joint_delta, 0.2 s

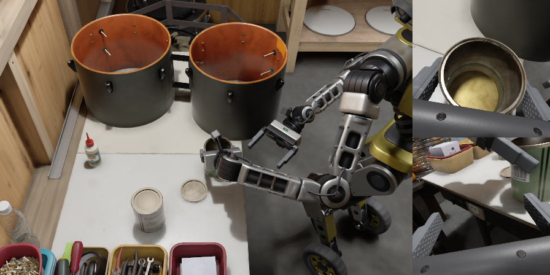R joints 35 -19 -91 65 -100 7 -46, 225 384 60, -4 98 -17, 100 4 0, 110. L joints -28 41 49 94 -82 78 -68, 333 497 83, 66 -47 -59, -58 -82 0, 91. Torso joints 360. Camera -286 1159 1164, 47 -47 -75, -70 -71 0

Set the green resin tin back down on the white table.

R500500500500501500499500 L500501499500499500501490
